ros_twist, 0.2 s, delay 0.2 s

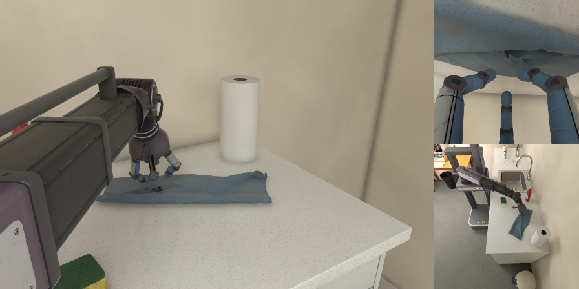R 509 687 965, 29 44 -85, -70 70 12, 38, tips 0 -27 147, 23 14 147, -24 14 147. Camera 250 -27 1330, 48 80 -37, 86 -51 1

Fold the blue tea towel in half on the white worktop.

twist: {linear: {x: 0.003, y: 0.001, z: -0.048}, angular: {x: -0.44, y: 0.18, z: 0.16}}
gripper: {position: 0.039}
thumb: {thumb_x: 0.000, thumb_y: 0.000, thumb_z: 0.000}
index: {index_x: 0.000, index_y: 0.000, index_z: 0.000}
middle: {middle_x: 0.000, middle_y: 0.000, middle_z: 0.000}
